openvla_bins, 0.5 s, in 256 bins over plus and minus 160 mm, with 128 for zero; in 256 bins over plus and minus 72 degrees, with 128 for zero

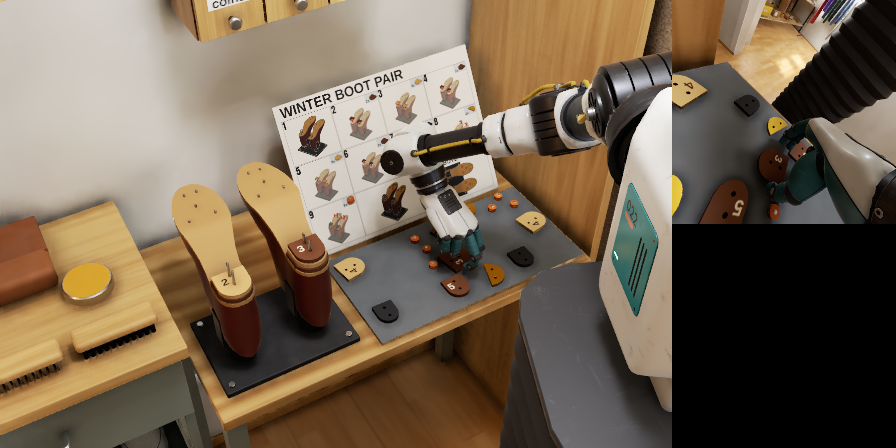R 225 50 1602, 4 73 68, 61 52 -60, 59, tips 15 10 125, 24 84 125, 6 84 125, -10 40 66, -21 39 59. Base. Camera 1912, -4 -73 -68

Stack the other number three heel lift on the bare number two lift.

128 136 136 128 128 128 139 128 132 128 128 125 128 128 125 128 128 128 128 128 128 128 128 128 128
